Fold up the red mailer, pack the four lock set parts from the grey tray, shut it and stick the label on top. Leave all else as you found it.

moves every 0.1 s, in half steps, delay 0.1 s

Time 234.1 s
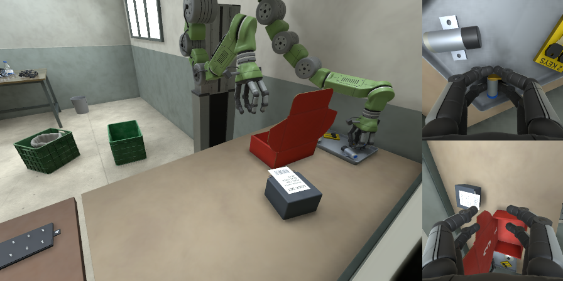C529 R535558410516594469458534584050t519467646i518533646m482533646r482467646e494543484 L672616446500600500503500600000t519507643i518496642m482485646r482515646e617537499

Lt500499500i500501500m500514495r500486495
L497496503t500506502i500491503m500504499r500496499
Lt500506502
L497496503
Lt500496499i500505498m500513495r500487495
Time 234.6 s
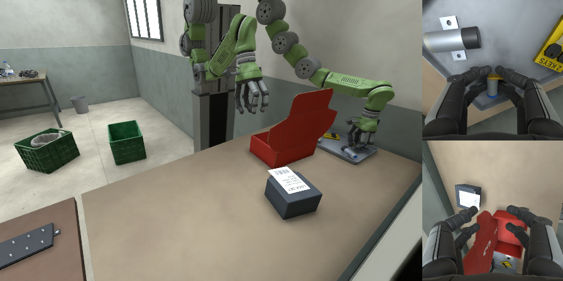C529 R535558410516594469458534584050t519467646i518533646m482533646r482467646e494543484 L671615446500600500503500600009t519513645i518488645m482484647r482516646e617538500

Lt500489496i500515494m500521491r500479491
Lt500488495i500517492m500523489r500477489
L497490503t500493496i500510495m500521490r500479490
L497468503t500495498i500507497m500519492r500481492
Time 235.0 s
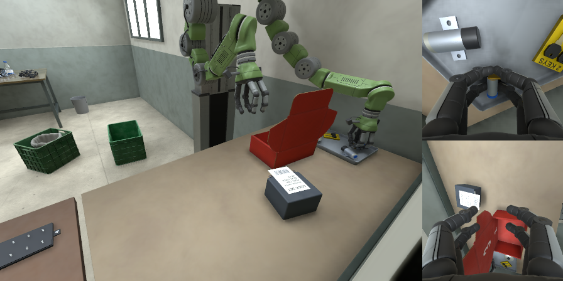C529 R535558410516594469458534584050t519467646i518533646m482533646r482467646e494543484 L671615446500600500503500600000t519507643i518496642m482485646r482515646e617538500

L489446506500502500500t500503501i500496502m500509497r500491497
L472432514500508500500t500507502i500491503m500504499r500496499
L445432527500518500500t500506502
L415436542500528500500t500498499i500502499m500513495r500487495
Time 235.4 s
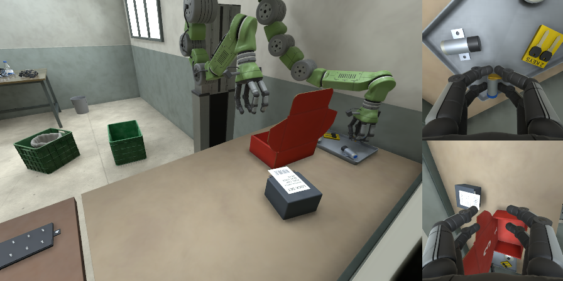C529 R535558410516594470458534584050t519467646i518533646m482533646r482467646e494543484 L668604448500600499506501600005t519511644i518491644m482484647r482516647e614541502

L390442553503536500500t500486494i500518491m500526488r500474488
L377448558503538500500t500480489i500528484m500535480r500466480
L374454552501540501500t500485492i500522487m500533481r500467481
L370462542503540503500t500493496i500510494m500524488r500476488
